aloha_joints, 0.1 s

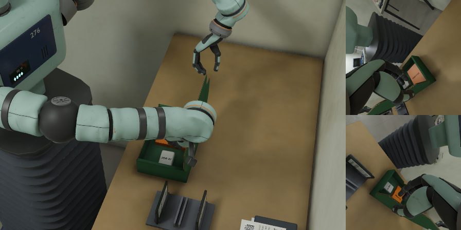R joints 99 10 -96 40 -70 101 -2, 500 82 215, 20 39 -90, -97 -3 -23, 22, tips 12 22 105, 17 56 105, 3 57 105. L joints 74 91 -84 98 157 -87 -119, 408 366 214, 39 -20 -90, 81 54 23, 22, tips 13 -22 104, 18 -57 105, 4 -57 106. Torso joints 326. Base. Camera 886 -585 1211, -35 56 -75, 84 54 0
[1.289, 1.589, -1.471, 1.713, 2.740, -1.522, -2.078, 0.28, 0.013, -0.022, 0.104, 0.018, -0.057, 0.105, 0.004, -0.057, 0.106, 1.725, 0.175, -1.671, 0.691, -1.226, 1.771, -0.031, 0.27, 0.012, 0.022, 0.105, 0.017, 0.056, 0.105, 0.003, 0.057, 0.105, 0.326, 0.000, 0.000, 0.000]

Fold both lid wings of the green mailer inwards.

[1.289, 1.588, -1.471, 1.710, 2.744, -1.525, -2.078, 0.28, 0.013, -0.022, 0.104, 0.018, -0.057, 0.105, 0.004, -0.057, 0.105, 1.725, 0.172, -1.672, 0.687, -1.226, 1.773, -0.034, 0.27, 0.012, 0.022, 0.105, 0.017, 0.056, 0.105, 0.003, 0.057, 0.105, 0.326, 0.000, 0.000, 0.000]
